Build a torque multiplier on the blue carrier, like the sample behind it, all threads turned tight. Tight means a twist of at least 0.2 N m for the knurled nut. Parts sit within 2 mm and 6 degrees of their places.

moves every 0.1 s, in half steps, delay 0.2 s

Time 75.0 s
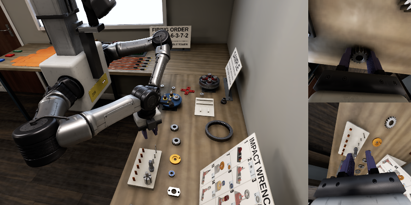C538 R486640379501600500591500541032e423586327 L487680443500600499482499402043e504594512

hold
L500488500
L501472502e495476503
L507446515
L514424531
L523410549
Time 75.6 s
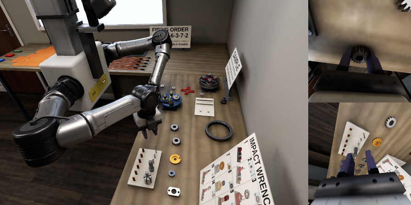C538 R486641379501600500591500541032e423586327 L487678443500600499482499402042e504591513

L529410560501502502500
L535434577e484462594
L541464592502502499500e484480601
L546486603500502500500e482500606
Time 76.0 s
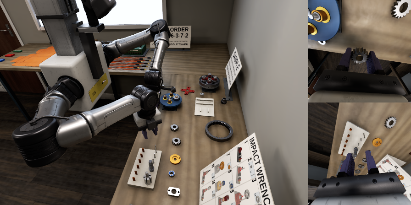C538 R486640379501600500591500541032e423586327 L491660452500600499482499402042e502581527

L547498602500504500500e479508606
L537504581
L524506551
L512506523
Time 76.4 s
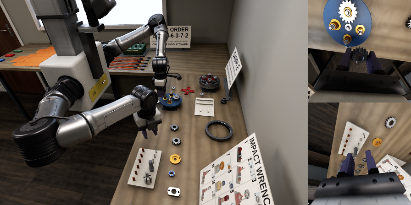C538 R486640379501600500591500541032e423586327 L501656473500600499480499402042e498579550

L504506507
hold
hold
hold
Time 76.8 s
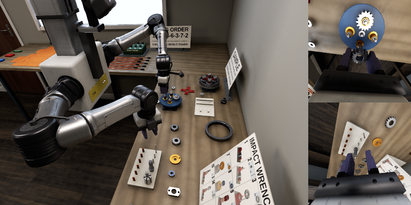C538 R486640379501600500591500541032e423586327 L504657480500600499479499402042e497581557

L500506500
L500514500
L500524500
L502530499
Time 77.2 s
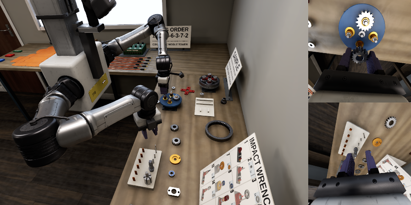C538 R486640379501600500591500541032e423586327 L504658480500600499479499402042e497581556

L500530500
L500524500
L498522501
L500520500
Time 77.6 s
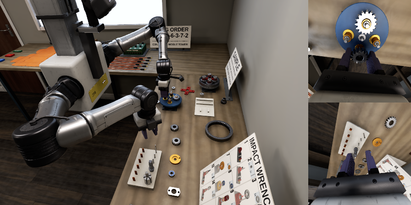C538 R486640379501600500591500541032e423586327 L504664480500600499479499402042e498585555

L498524501e505506492
L498528501
L498532501
L498534501
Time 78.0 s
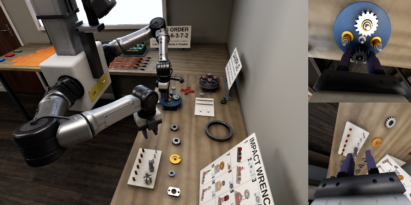C538 R486640380501600500591500541032e423586327 L504667480501600499479499402042e499586555

L497532502
L497526502
L497524502
hold
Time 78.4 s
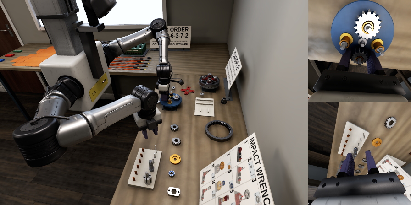C538 R486641379501600500591500541032e423586327 L504670480501600499479499402043e500588554

hold
L498512501
L498504501501500502510
L498504501501500502504
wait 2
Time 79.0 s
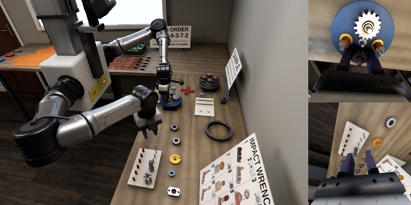C538 R486641379501600500591500541032e423586327 L504670480501600499479499402042e500588554

L500498500
L500486500
L501474497
L503458489
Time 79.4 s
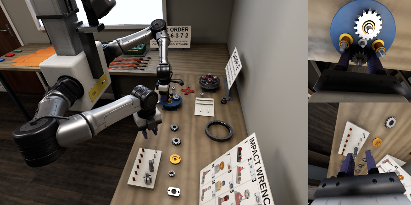C538 R486640379501600500591500541032e423586327 L504670480500600500479500402046e500588554

L507446473500502500505
L514440442500504500500e503466454
L520442413500506500500e509468422
L525458394500506500500e514482403
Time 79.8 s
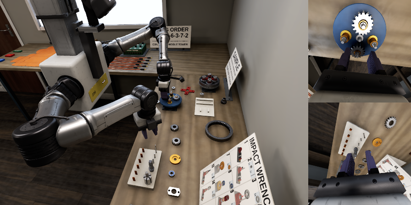C538 R486640379501600500591500541032e423586327 L504662478500600499479499402046e499584553

L527474386500506500500e515498393
L527492381500506500500e514512387
L526508384500506500500e509524387
L525534390500506500500e506540389
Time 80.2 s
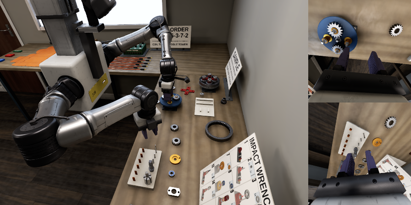C538 R486640379501600500591500541032e424586327 L510653457500600500475500403051e501580534

L524558399499506498500e503552396
L519570419499504498500
L516572437499504498500
L511562463
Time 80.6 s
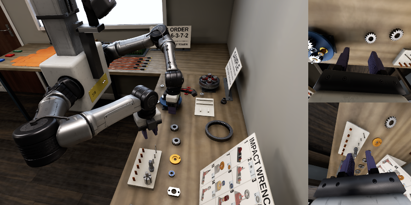C538 R486640379500600500591500541032e423586328 L515658433499600500470500404051e503588510

L504546488
L503524501
hold
hold
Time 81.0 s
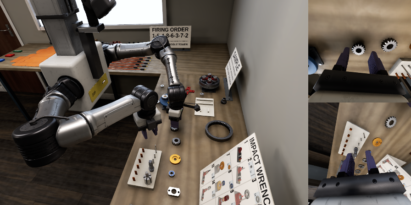C538 R486640379500600500591500541032e423586327 L517671424500600500469500405051e502598500

hold
L501512502
L500524500
L497536499
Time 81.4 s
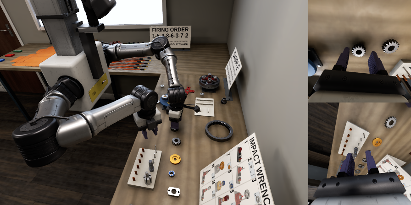C538 R486640379501600500591500541032e423586327 L517672424500600500469500405051e503598500

L497538499
L500528500e499510494
L501518502
hold
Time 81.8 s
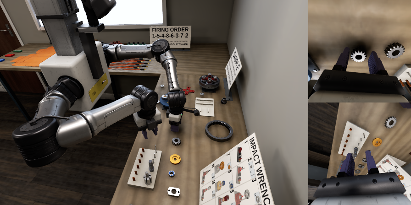C538 R486640379501600500591500541032e423586327 L516678424500600500469500405051e503602499

hold
L500500500500500500480
hold
hold
hold
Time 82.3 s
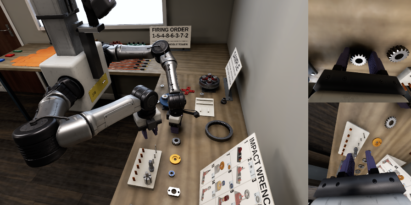C538 R486640379501600500591500541032e423586327 L517681424500600500469500405051e503603498

hold
hold
hold
hold
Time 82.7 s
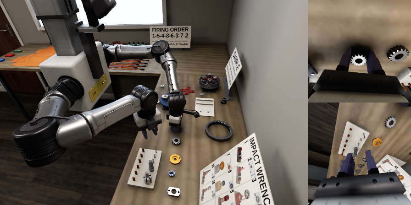C538 R486640379501600500591500541032e423586327 L517681424500600500469500405042e503603498

L500488500
L499472503500502500500
L499446517500516500500
L496426533500532500500
L495412550500548500500e504442561
L490412562501560502500e502442573
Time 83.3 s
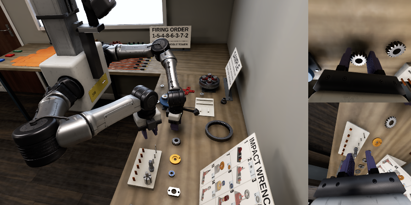C538 R486640379501600500591500541032e423586327 L516675425500600500464500407042e503599501

L489434574501570502500e502456581
L488460582500578500500
L485482588500584500500
R500500500 L485494588500586500500
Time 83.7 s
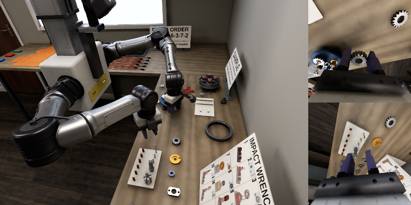C538 R486640379501600500591500541032e423586327 L515658438500600500429500429042e504588516

L486502590503588501500e495506589
L487502587503584501500e491504582
L489504567500566500500e491504566
L494506544500542500500
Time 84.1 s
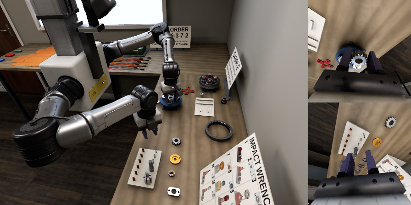C538 R486641379501600500591500541032e423586327 L512656457500600500401500485042e504588536

L498508520501522502500
hold
L500502500
hold
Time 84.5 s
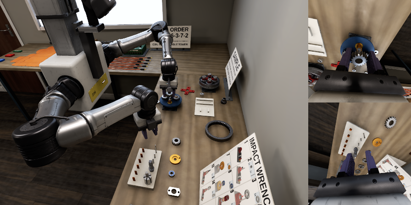C538 R486641379501600500591500541032e423586327 L510657468500600500402500520042e502589546

hold
L500506500
L500514500499500498500
L500524500
L500530500
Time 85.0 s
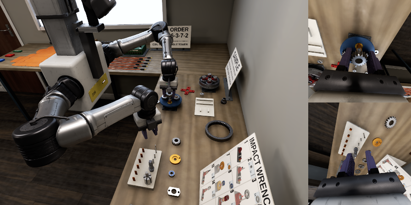C538 R486641379501600500591500541032e423586327 L510657468499600500402499521042e502590546

L500530500
L500526500
L500520500
L498520501
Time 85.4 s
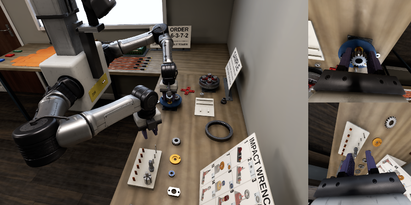C538 R486641379501600500591500541032e423586327 L510663468500600500402500521042e503593546

L498522501
L498530501
L498534501
L498538501
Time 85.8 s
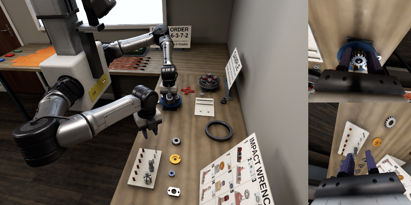C538 R486640379501600500591500541032e423586327 L510666468500600500402501521042e504595545

L497534502500500500500
L497530502
hold
L497524502
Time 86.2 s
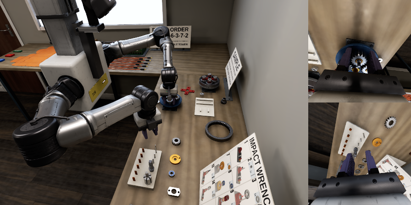C538 R486641379501600500591500541032e423586327 L510669467501600500402501521043e504597545

Le501506495
hold
hold
L498512501
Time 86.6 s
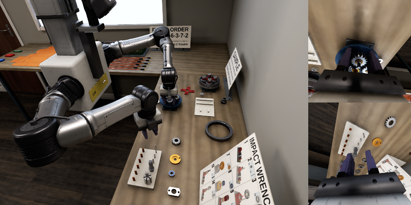C538 R486641379501600500591500541032e423586327 L510670467501600500402501521042e504597544

L498506501498500501510
L498504501498500501504
hold
L500500500500500500500
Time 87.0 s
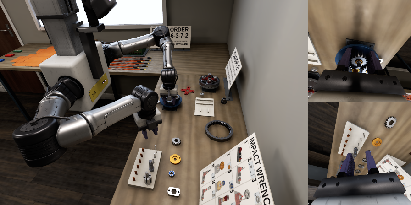C538 R486641379501600500591500541032e423586327 L510670467501600500402501521042e504597544

hold
hold
R504500502500502500519 L500498500
R518500515500510500500 L500486500
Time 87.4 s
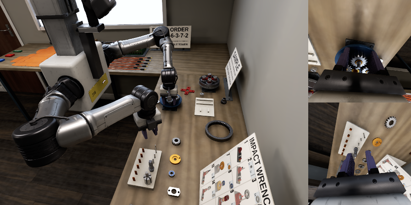C538 R486640379501600500591500541032e423586327 L510670468501600500402501521046e504597544

R538500533500522500500 L500468504
R562502553500536500500 L500434512
R578504568500544500500e588476561 L497404523e481446530
R579516569500544500500e588484564 L496390533e474438542
